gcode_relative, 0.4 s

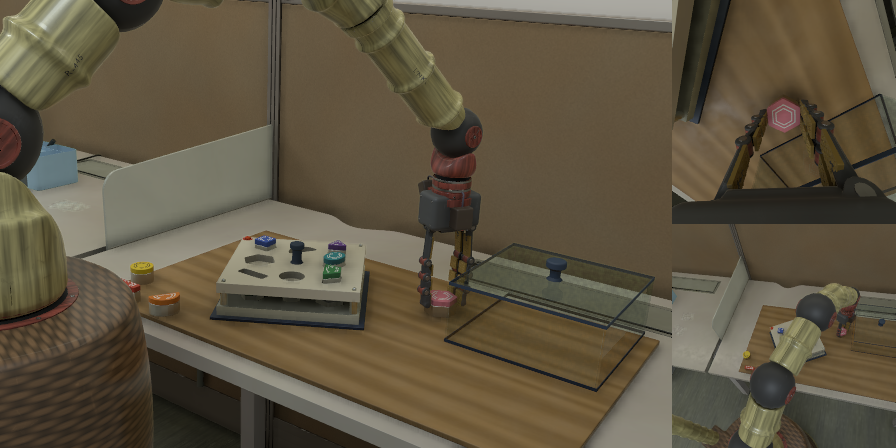R 744 -2 46, 0 0 -100, 98 -19 0, 48. Base. Camera -144 -891 564, 57 76 -31, 81 -58 4

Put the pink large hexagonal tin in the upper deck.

G91 G1 X-22.9 Y24.3 Z45.7 A-0.1 B0.1 C4.8 S42.2
